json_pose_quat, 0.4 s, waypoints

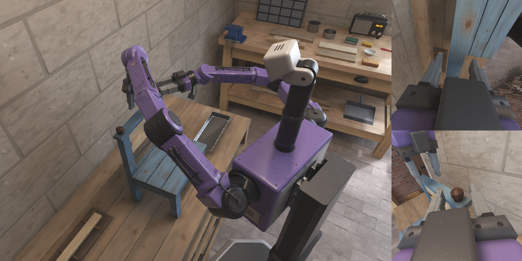R 631 34 459, 34 94 -5, 94 -34 0, 52. L 586 186 461, -5 12 -99, -94 -35 0, 56. Base. Camera -212 657 1196, 51 -51 -69, -70 -71 0
{"right": {"position": [0.631, 0.034, 0.459], "rotation": [0.397, -0.593, -0.418, -0.563], "gripper": 0.052}, "left": {"position": [0.586, 0.186, 0.461], "rotation": [0.035, -0.820, 0.569, 0.054], "gripper": 0.056}, "base": [0.000, 0.000, 0.000]}

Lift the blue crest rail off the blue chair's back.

{"right": {"position": [0.627, 0.025, 0.460], "rotation": [0.397, -0.592, -0.419, -0.562]}, "left": {"position": [0.582, 0.199, 0.433], "rotation": [0.073, -0.814, 0.565, 0.109]}}
